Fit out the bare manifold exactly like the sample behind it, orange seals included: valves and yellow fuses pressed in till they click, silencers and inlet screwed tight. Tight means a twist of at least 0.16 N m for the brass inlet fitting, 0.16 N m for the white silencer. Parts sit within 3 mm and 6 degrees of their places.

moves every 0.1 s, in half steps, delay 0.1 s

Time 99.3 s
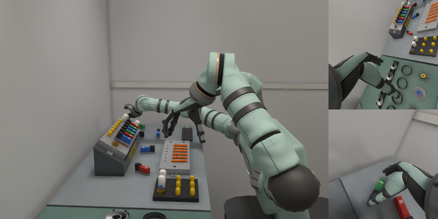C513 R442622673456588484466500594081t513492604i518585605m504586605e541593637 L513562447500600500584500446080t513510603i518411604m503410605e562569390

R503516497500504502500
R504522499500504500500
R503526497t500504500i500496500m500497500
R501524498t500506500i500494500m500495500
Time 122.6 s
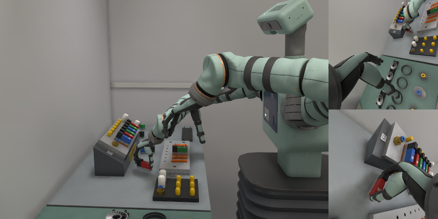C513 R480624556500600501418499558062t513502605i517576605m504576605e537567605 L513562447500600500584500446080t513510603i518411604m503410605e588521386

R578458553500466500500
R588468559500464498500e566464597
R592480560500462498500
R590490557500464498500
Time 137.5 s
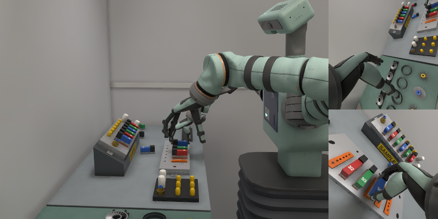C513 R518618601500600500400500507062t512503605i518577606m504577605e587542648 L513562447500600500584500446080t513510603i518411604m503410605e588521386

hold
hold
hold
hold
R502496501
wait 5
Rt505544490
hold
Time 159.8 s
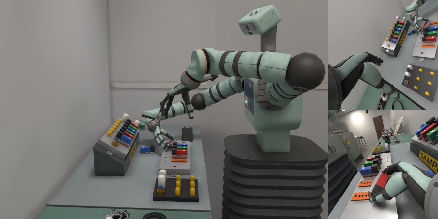C513 R506625617580554473465506407068t512499604i518580605m503580605e546586671 L510562506500600500584500446080t513510603i518411604m503410605e586521445

Rt500501500i499500500m500499500
Rt501518501i500490501m500495500
Rt502535496i499479499m500490499
Rt504547489i499469496m500484498
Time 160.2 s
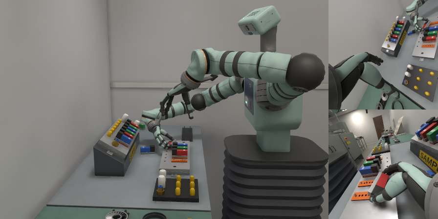C513 R506625617580554473465506407065t512501604i518578605m503578605e546586671 L510562506500600500584500446080t513510603i518411604m503410605e586521445

Rt504545489
Rm501483498
Ri500469496
R502496500
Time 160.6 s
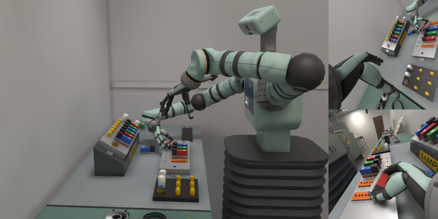C513 R506625617580554473465506407062t513504605i517577605m503578605e546586671 L510562506500600500584500446080t513510603i518411604m503410605e586521445

R502486500e501502498
R504474501500498502500e502504501
R505470503504494507500e501496504
R505472503506488515500e497488507
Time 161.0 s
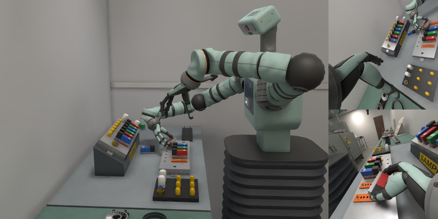C513 R507622617579556475466506406062t513504605i518577605m504578605e547586672 L510562506500600500584500446080t513510603i518411604m503410605e586521445

R507478504506482523500
R508486506506480527500
R508486506507478529500
R510488508507476529500
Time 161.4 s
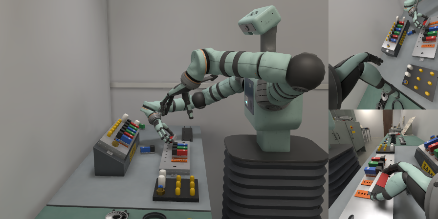C513 R507619618570570488477506403062t513504605i518577605m504578605e547584674 L510562506500600500584500446080t513510603i518411604m503410605e586521445

R510488508505476530500
R510488508503478530500
R510490508501478531500
R510490508499478531500
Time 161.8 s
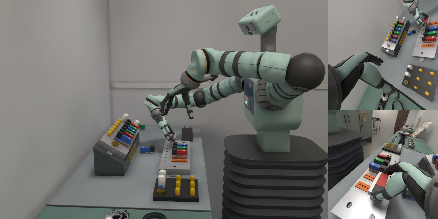C513 R509617620550587503495506400062t513504605i518577605m504578605e549583677 L510562506500600500584500446080t513510603i518411604m503410605e586521445

R510492508499478531500
R510492508499478529500
R511492510497476530500
R511494510495476530500
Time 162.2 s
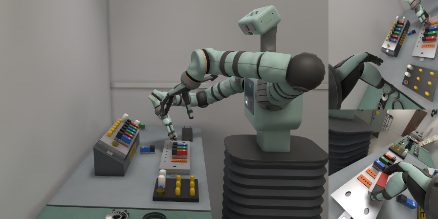C513 R510616622527596508512505401062t513504605i518577605m504578605e553584680 L510562506500600500584500446080t513510603i518411604m503410605e586521445

R511496510495478530500
R513496509492478529500
R513496511492476529500
R511496512490476529500
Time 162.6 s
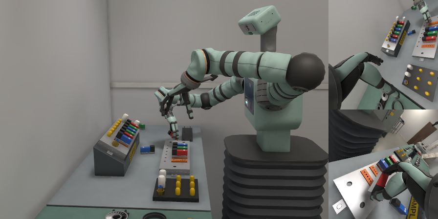C513 R511616624503600505528504404062t513504605i518577605m504578605e558588683 L511562506500600500584500446080t513510603i518411604m503410605e586521445

R509498512488478528500
R511498512488478528500
R511498512488478528500
R511500512486478526500
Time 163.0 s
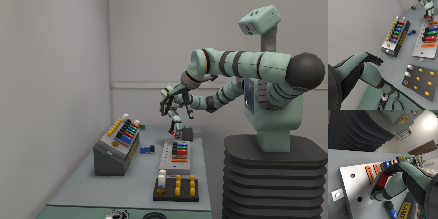C513 R512616627482598495543503410062t513504605i518577605m504578605e566593685 L510562506500600500584500446080t513510603i518411604m503410605e586521445

R509502512484478526500
R509502510484476526500
R509502512483476525500
R509502512483478525500
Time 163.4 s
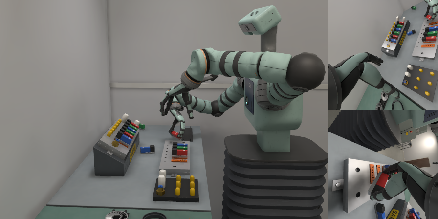C513 R513617629465591478558502419062t513504605i518577605m504578605e574599684 L511562506500600500584500446080t513510603i518411604m503410605e585521445

R509504512481478523500
R509504512478478522500
R507504513478478522500
R507506513478478522500
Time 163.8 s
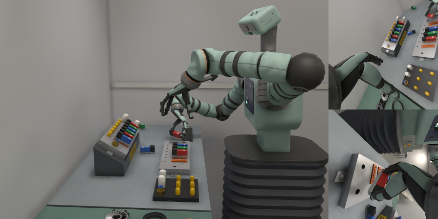C513 R514618631456579457571501429062t513504605i518577605m504578605e581604682 L511562506500600500584500446080t513510603i518411604m503410605e585521445

R507508513478478520500
R507508513476478518500e511518485
R507508513476478518500e507514486
R505508511476478518500e502508489
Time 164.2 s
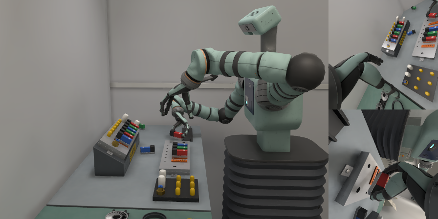C513 R515619633455562436582500442062t513504605i518577605m504578605e584608679 L511562506500600500584500446080t513510603i518411604m503410605e585521445

R504504509480482513500
R504504507485486508500
hold
R502498500499498502500
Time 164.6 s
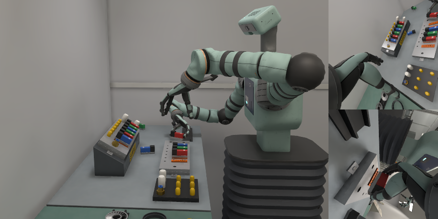C513 R516620634458551425587500451062t513504605i518577605m504578605e583608679 L510562506500600500584500446080t513510603i518411604m503410605e585521445

R502496500
hold
hold
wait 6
R502506500503500497500
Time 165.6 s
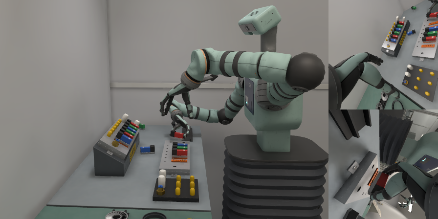C513 R516620634458551425587500452062t513504605i518577605m504578605e583608679 L511562506500600500584500446080t513510603i518411604m503410605e585521445

R500514498506500492500
R500514498508500492500
R502514500
R502510500504500499500
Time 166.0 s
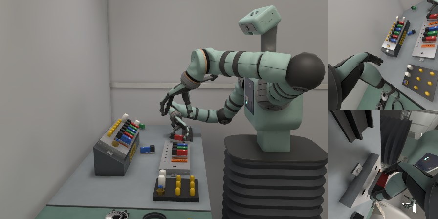C513 R515624634461556427587498452062t513504605i518577605m504578605e582607679 L510562506500600500584500446080t513510603i518411604m503410605e585521445

R502506500
R502502501
R502500501
hold
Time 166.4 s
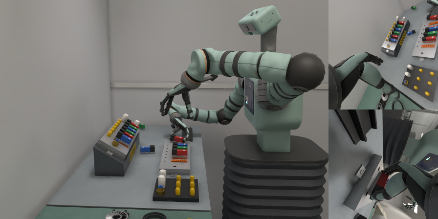C513 R515626634461557428587499452062t513504605i518577605m504578605e582608678 L511562506500600500584500446080t513510603i518411604m503410605e585521445

hold
Rt501523498i499484500m499492500
Rt501500500i500499500m500499500
Rt500499500i500501500m500501500
Rt500499500i500502500m501502500
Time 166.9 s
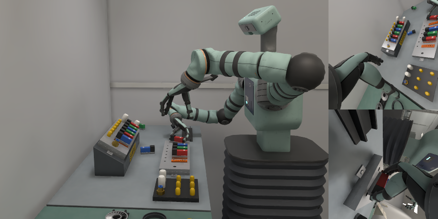C513 R515626634461557428587499452065t513501605i518578605m504579605e582608678 L511562506500600500584500446080t513510603i518411604m503410605e585521445

Rt500499500i500502500m500502500
Rt500499500i500503500m500503500
Rt500492499i500506500m500507500
R502496500t500493500m500505500
R502492500509500494500
